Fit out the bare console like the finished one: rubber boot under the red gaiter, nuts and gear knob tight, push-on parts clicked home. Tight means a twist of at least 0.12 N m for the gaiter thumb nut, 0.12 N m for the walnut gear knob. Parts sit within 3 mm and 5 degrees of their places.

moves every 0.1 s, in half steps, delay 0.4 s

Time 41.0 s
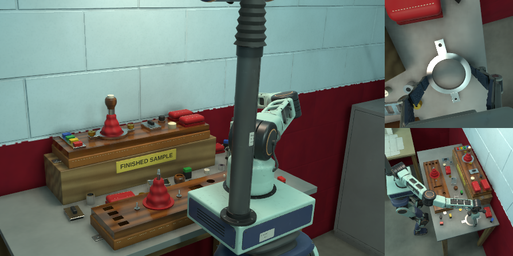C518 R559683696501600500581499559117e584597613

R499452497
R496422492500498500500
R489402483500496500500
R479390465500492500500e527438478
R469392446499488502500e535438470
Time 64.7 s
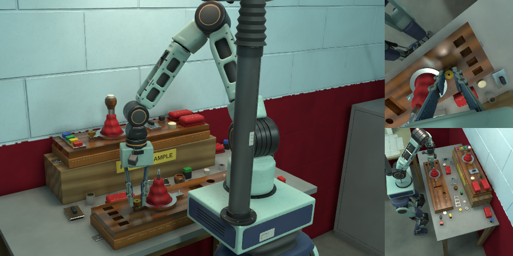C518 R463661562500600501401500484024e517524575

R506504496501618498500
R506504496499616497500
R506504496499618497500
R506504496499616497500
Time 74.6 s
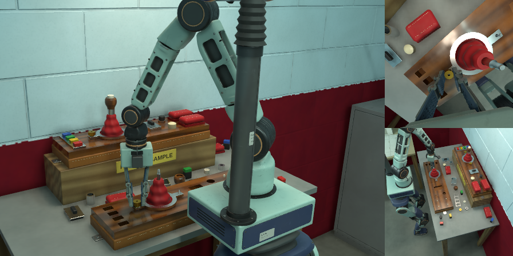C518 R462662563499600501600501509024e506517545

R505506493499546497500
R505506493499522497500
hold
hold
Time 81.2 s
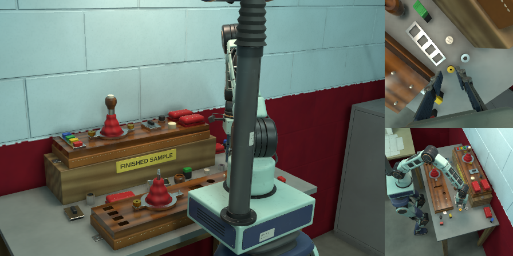C518 R545668664500600499490501600040e537539600

hold
R501514503
R501526503
R501536503
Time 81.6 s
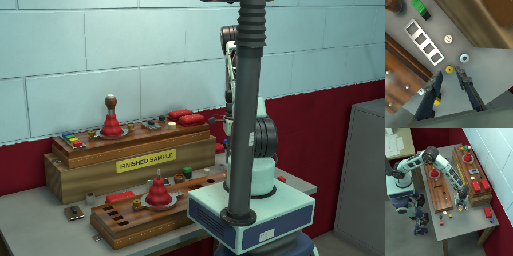C518 R545669665500600500490500599040e536541601

R499538502
R500530500
R500520500
hold
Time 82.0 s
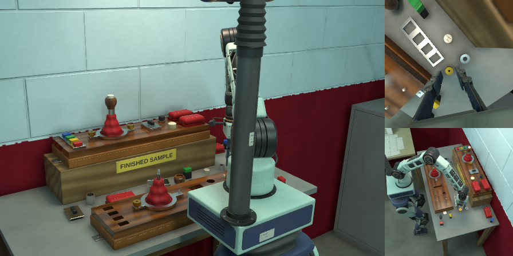C518 R546673665500600500490500599040e536542602

hold
hold
R500500500502500501476
hold
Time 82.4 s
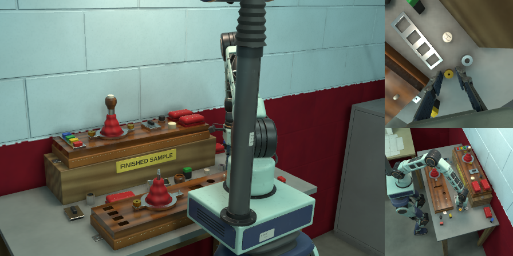C518 R546679665500600500490500599040e537546605

hold
R500500500
hold
hold
hold
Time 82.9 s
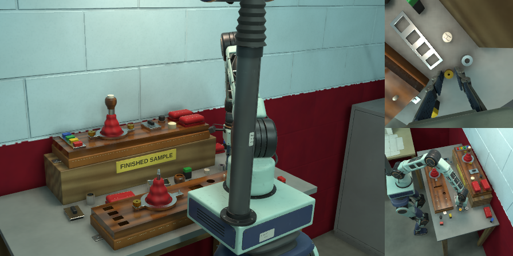C518 R546679665500600501490499599030e537546605

hold
hold
hold
R497480497
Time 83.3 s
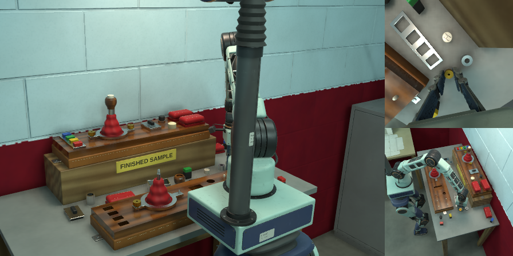C518 R546679665500600501490499599025e537546605

R492456488500494500500
R473442464500480500500
R452440440498462499500
R430448423499442497500
R416460416498424499500
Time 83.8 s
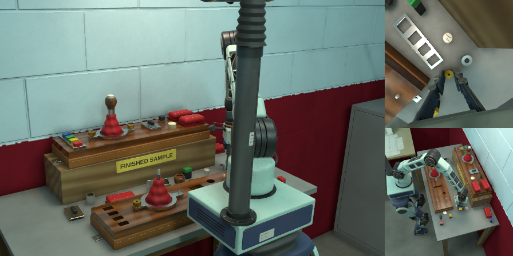C518 R545676665500600501489499599025e537545604

R412470414498414499500
R415476418497410501500e487462448
R422480416497406501500
R434484414497406501500
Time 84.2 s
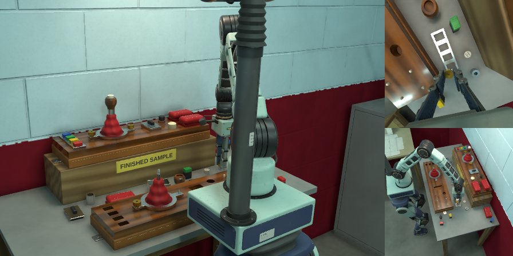C518 R533665651501600501456499590025e535532593

R446484410499408502500
R455484402499408502500
R460484394498408499500
R463486386498410499500
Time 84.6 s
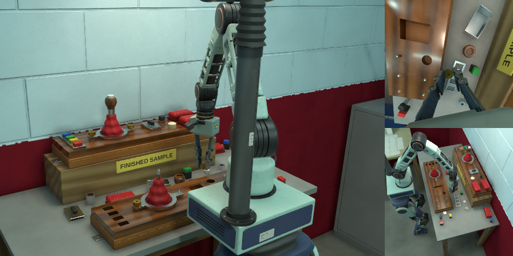C518 R515660633501600501409500540025e532523581

R464488384497416501500e514476450
R464488389497426501500e521482461
R465494410497444501500e517492478
R469502433497464501500e508500496
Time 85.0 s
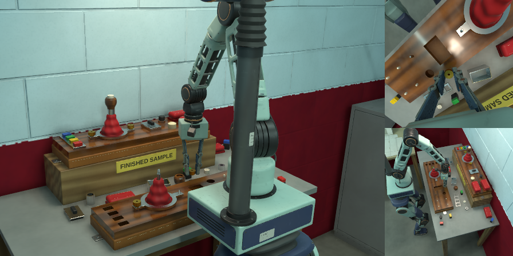C518 R505656611501600501404501472025e533516569

R480510463497482501500e500504513
R490514486497494501500e495506519
R495510496e497506514
hold
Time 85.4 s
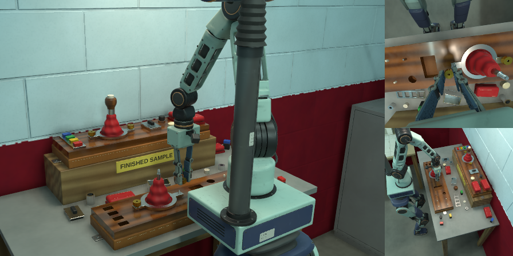C518 R497655589501600502430502429025e536512559

hold
hold
hold
R499502502
